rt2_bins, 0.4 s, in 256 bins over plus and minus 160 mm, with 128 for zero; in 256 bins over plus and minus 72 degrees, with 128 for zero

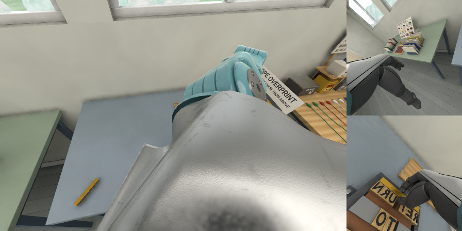R 80 -443 35, 0 0 -100, 51 -86 0, 12, tips 15 33 124, 24 60 126, 6 60 125. L 407 309 380, 0 0 -100, -100 0 0, 96, tips 15 12 123, 21 -106 124, 4 -106 125. Base. Head -70 51. Camera 48 -72 686, 22 -60 -77, -94 -34 0

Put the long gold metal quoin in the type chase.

0 128 128 128 128 128 128 204 128 123 129 128 133 129 128 133 129 128 128 128 128 128 128 0 128 128 128 128 128 128 128 128 128 128 128 128 128 128
